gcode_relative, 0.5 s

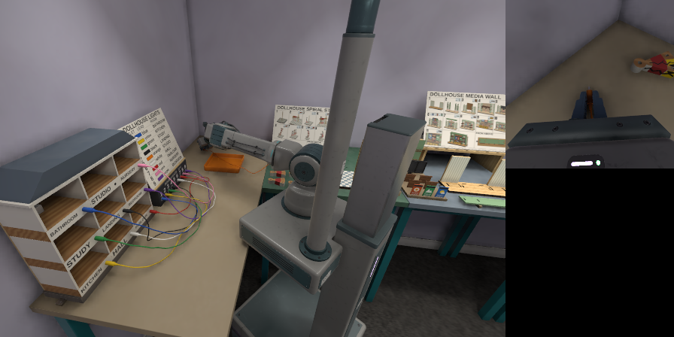R 885 -130 816, 69 -7 -72, -10 -99 0, 11. Base. Camera -278 612 1426, 61 -62 -49, -71 -71 2

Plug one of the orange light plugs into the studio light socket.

G91 G1 X-8.2 Y-1.3 Z20.0 A0.1 B1.0 C0.5 S0.3
